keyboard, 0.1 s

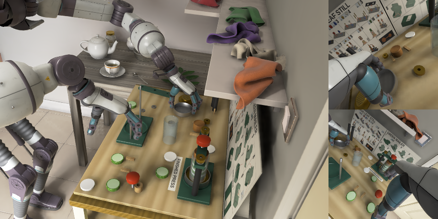R -125 612 723, 0 100 0, 100 0 4, 119, tips 21 -14 152, 30 130 154, 6 130 154. L 134 801 1140, 2 100 0, -95 2 30, 86, tips 22 -5 153, 33 -112 155, 9 -112 155. Base. Camera 841, 3 58 81, 100 -6 0

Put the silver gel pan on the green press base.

L> r1 x17 thumb 0 -3 0 index 0 2 0 middle 0 1 -1
